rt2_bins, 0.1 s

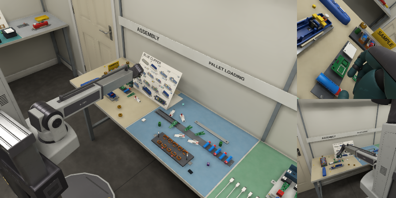R 796 87 880, 2 0 -100, 15 99 0, 12, tips 17 26 104, 18 69 105, 6 36 87, -8 31 79, -18 32 70. Base. Camera -373 -975 2065, 61 45 -65, 59 -81 -1

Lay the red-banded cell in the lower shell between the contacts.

0 129 127 128 129 129 124 223 128 128 128 128 128 128 128 128 128 128 128 128 128 128 128 128 128 128
